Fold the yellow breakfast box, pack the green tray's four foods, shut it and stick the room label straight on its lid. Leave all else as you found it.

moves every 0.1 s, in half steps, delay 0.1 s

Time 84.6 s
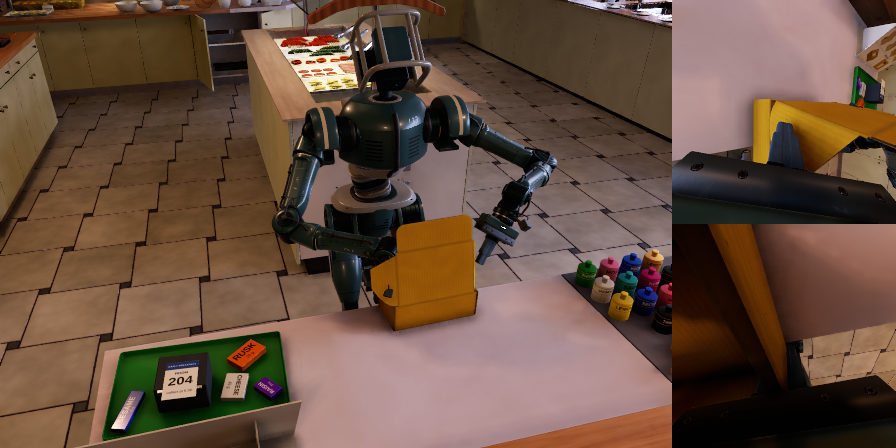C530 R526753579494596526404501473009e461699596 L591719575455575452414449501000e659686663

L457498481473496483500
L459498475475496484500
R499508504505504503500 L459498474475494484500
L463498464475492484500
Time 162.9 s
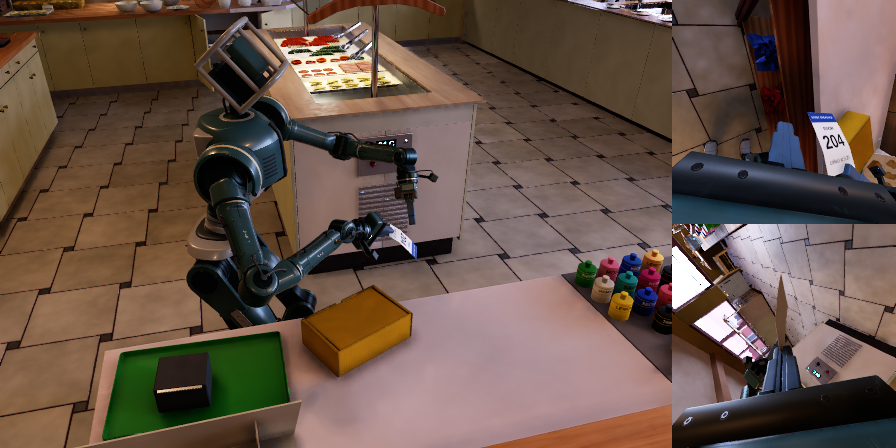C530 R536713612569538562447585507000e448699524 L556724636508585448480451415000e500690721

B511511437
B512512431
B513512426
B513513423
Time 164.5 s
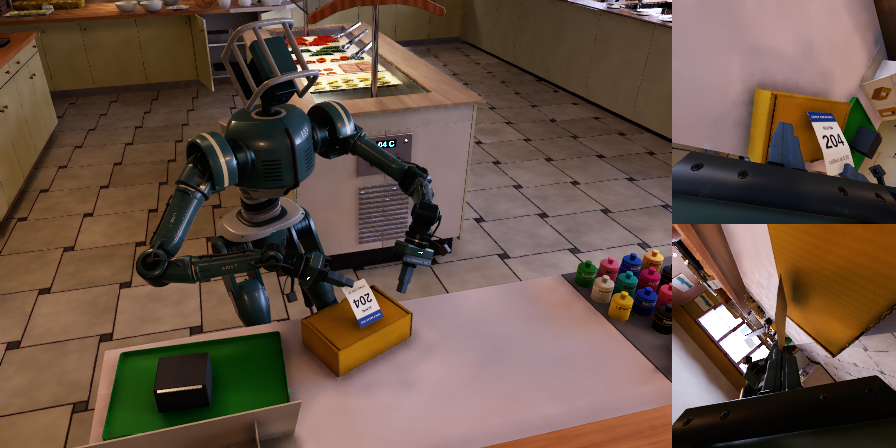C530 R504713545593538494468585542000e379699547 L535724547469585458425451455000e558690644

B501501493
hold
hold
hold
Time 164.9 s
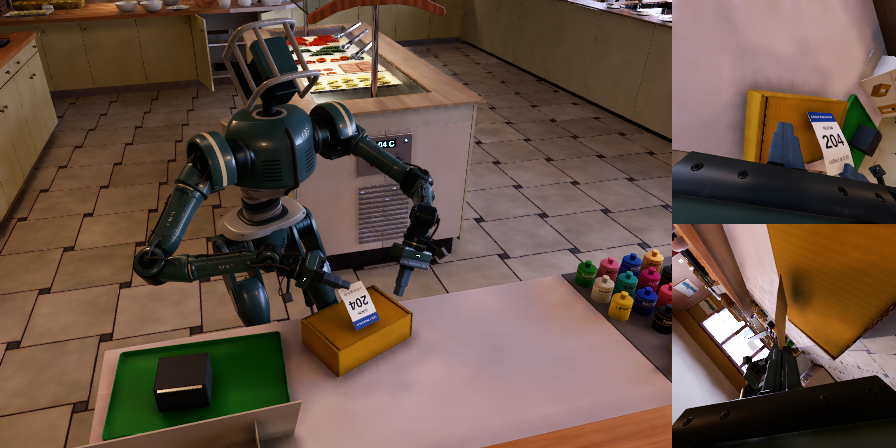C530 R503713544592538493469585543000e378699548 L534724546468585459425451456000e558690643

hold
hold
R495514506500496500500 L472504481
R492528514500494500500 L446508462
R490538513500494500500 L433508452500498500500
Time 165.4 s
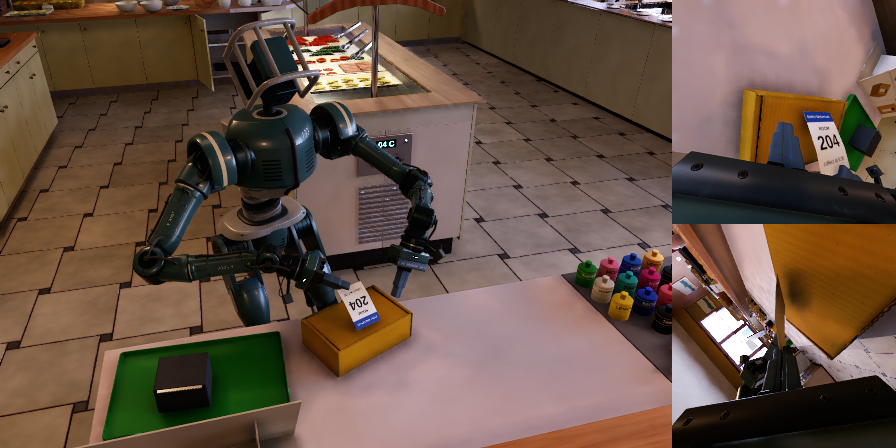C530 R503715545592538495468585542000e377699548 L530725544468585459425450456000e557690642

R493538510 L435508453
R494538508 L436508455
R494538508 L440512457
R494538508 L462526474498498499500
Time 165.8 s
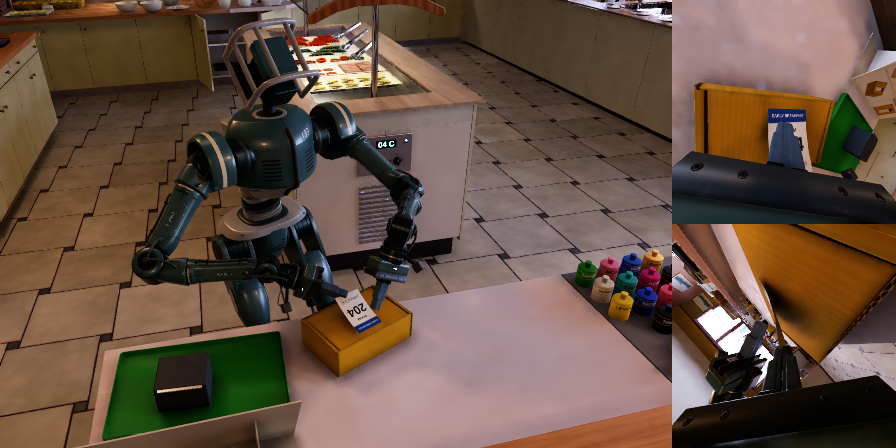C530 R501723547593538497467585542000e375700550 L516727534468585458425450456000e549691631

R496536509 L486540492
R498522506 L502542501
L502530501
L500516500
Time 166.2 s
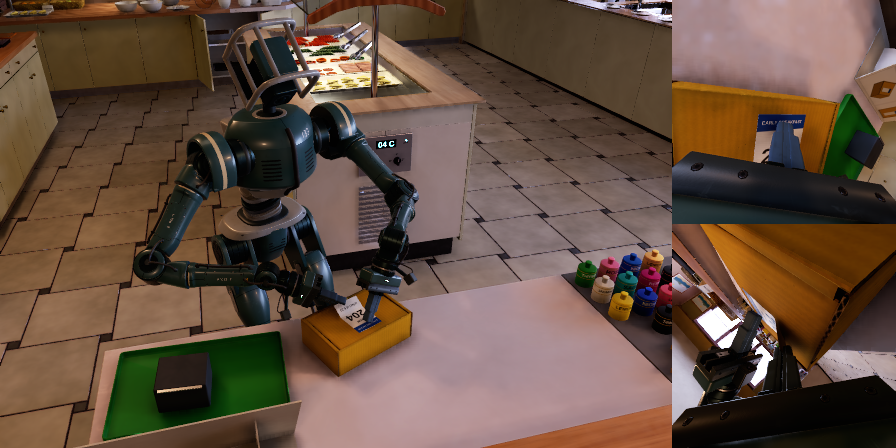C530 R501729548593537496467585542000e375703553 L513734532469585458425451455000e545694628

hold
hold
R500500500500500500516
hold
hold
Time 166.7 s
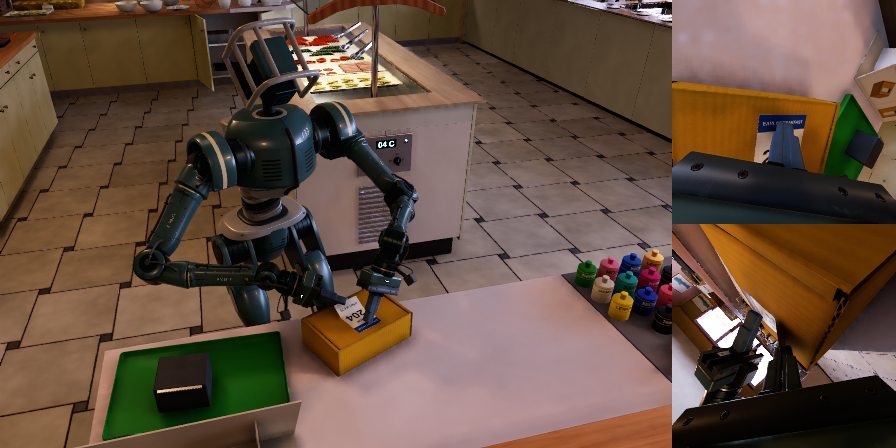C530 R501729548593537496467585542003e375703553 L513734532469585457426450456000e545694629

hold
R496500502
R478498509
R461496518
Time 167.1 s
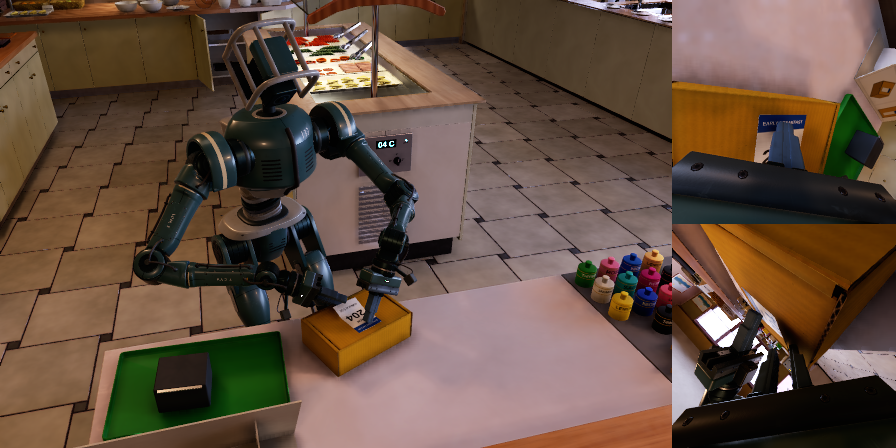C530 R500729549593537496467585542016e375703553 L513734532469585457426450456000e545694629

R452496524
R452494521499498502540 L499508502
R452486501492488507540 L490492513
R453478480485480514540 L480476527503500500500
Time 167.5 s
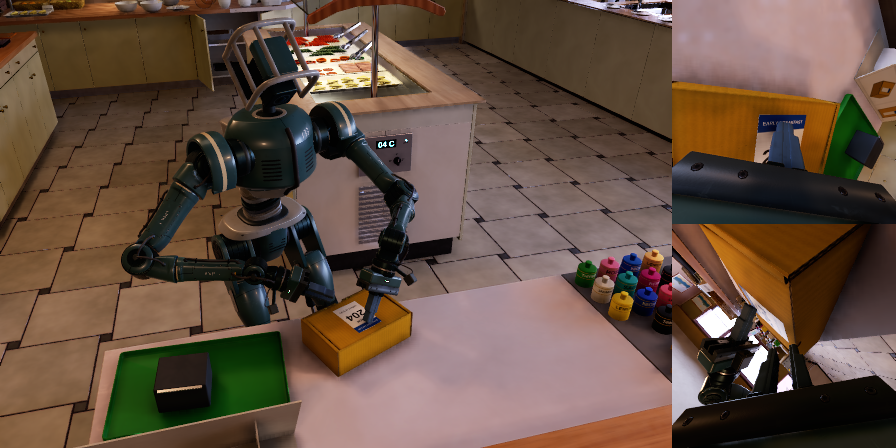C530 R491728553592538497467585541016e365700556 L513734532469585457426450456000e545694629

R451476466481476516535 L474482535e518498519
R451476466480476517500 L475502534
R453476462480478517500 L483524522
R457478468481476518500 L493530510
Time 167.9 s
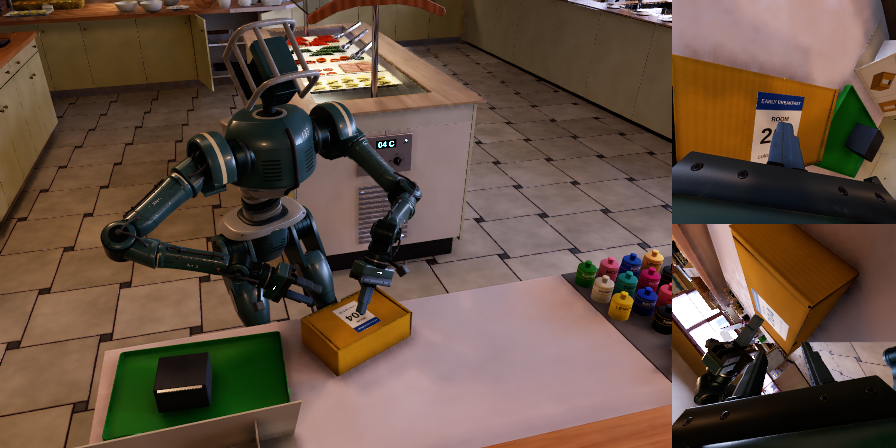C530 R481724548588548505452585523052e360677547 L508732538469585458425451455000e548695632

R461478468481474518500 L500520503
R467480470481474518500 L500510503
R471484468482474517500 L492494514
R473486470480476517500 L478476529
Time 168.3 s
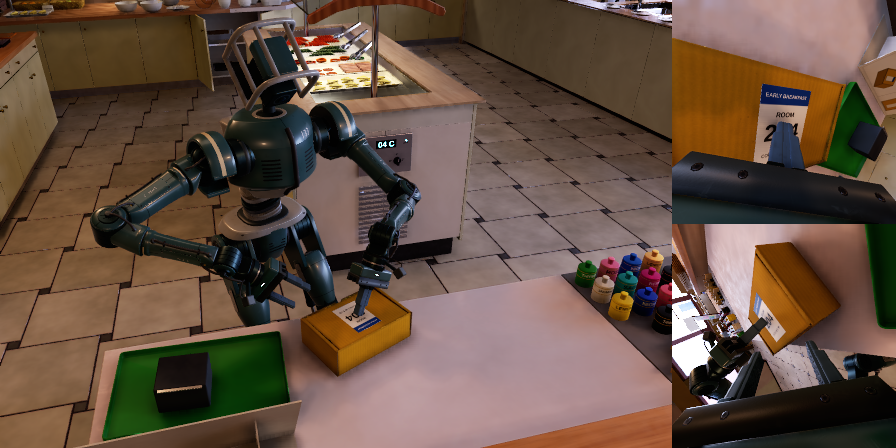C530 R472719541579561513439579501060e357668546 L507734539469585457426450455000e548696634

R476486469480476517500 L470480540
R478486469481476518500 L470498540
R481488468481474518500 L481522526
R481488468480474517500e518492486 L493530510
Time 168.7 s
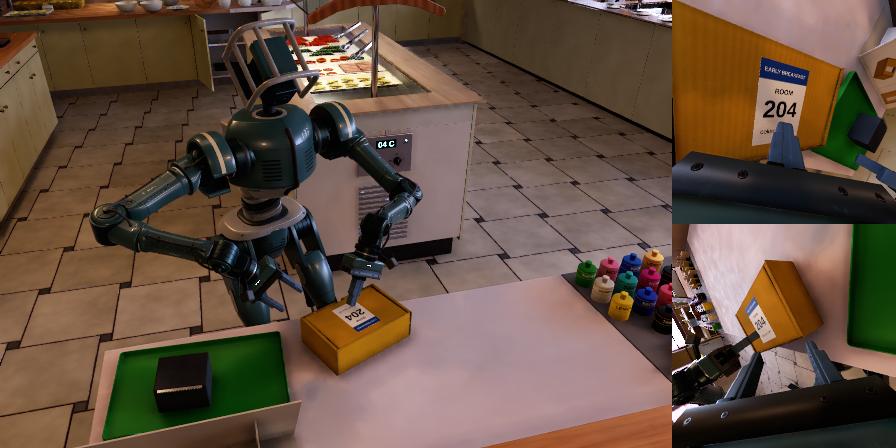C530 R466716533566573516431568475060e359667545 L502732547469585458425451455000e549699638

R483488470480476517500e518492486 L499522502
R482488467481476518500e518496486
R482490467481476518500e521498486
R482490467482478517500e517494488
